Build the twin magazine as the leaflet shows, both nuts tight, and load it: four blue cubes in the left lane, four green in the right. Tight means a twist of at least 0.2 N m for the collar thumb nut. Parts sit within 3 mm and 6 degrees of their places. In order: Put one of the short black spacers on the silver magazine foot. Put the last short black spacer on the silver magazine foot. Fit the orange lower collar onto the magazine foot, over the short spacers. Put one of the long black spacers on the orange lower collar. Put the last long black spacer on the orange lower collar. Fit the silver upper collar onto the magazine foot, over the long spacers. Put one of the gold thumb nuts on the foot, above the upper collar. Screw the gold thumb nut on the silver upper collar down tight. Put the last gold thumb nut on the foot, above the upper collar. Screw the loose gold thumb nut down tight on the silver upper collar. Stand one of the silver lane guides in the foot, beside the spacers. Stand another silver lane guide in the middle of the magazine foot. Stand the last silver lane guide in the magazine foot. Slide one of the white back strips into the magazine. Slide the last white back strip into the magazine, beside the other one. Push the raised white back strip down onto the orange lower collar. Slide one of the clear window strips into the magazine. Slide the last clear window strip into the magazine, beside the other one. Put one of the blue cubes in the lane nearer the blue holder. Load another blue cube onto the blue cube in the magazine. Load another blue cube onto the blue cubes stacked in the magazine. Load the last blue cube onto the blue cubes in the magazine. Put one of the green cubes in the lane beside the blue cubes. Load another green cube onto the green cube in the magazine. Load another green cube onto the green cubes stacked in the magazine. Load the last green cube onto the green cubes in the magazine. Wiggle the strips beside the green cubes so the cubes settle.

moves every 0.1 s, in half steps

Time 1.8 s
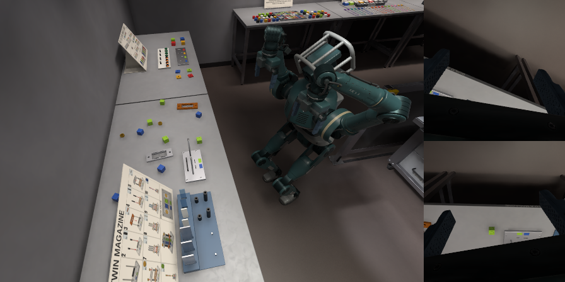C548 R561636468500600500543500410110e583611533 L593645402500600500542500409110e661619392

hold
R500498500 L500498500
R500490500e500490500 L500490500e500490500
R500480500e500478500 L500480500e500478500
R500470500e500468500 L500470500e500468500
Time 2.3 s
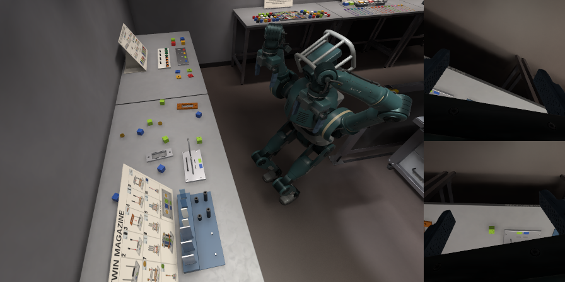C548 R561633468500600500543500410110e583609533 L593643402500600500542500409110e661617392

R500464500e500462500 L500464500e500462500
R500454500e499458498 L500454500e498458501
R500446500e499458496 L500446500e497454503
R500448500e499458496 L500448500e497456503
